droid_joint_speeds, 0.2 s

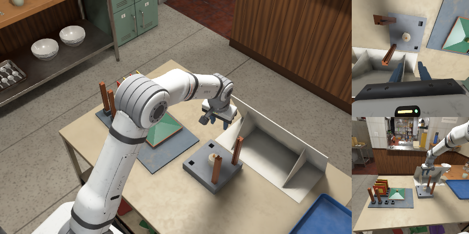R joints 4 31 96 2 41 -9, 661 -40 240, 21 1 -98, -6 100 -1, 40. Torso joints 557. Base. Camera -85 -384 1207, 53 38 -76, 59 -81 1

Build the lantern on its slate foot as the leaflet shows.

[-0.39, -0.13, 0.19, 0.04, -0.06, -0.23, 0.63, 0.000, 0.000, 0.000, 0.00]
